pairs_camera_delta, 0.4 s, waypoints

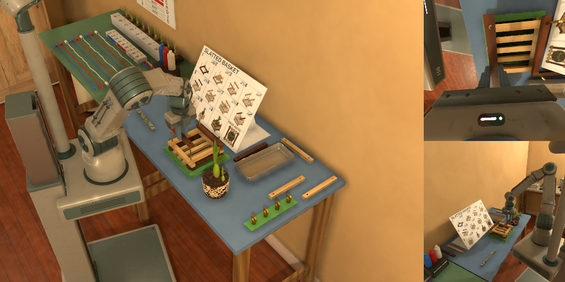R -113 -22 1750, 1 75 66, 81 -40 43, 17. Base. Camera 1298, -2 -75 -66

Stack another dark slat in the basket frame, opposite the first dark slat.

position x=+1 y=+16 z=+14 rotation rx=+0.1 ry=+0.1 rz=+0.0 grip=-17 | base forward=+0 left=+0 turn_left=+0.0
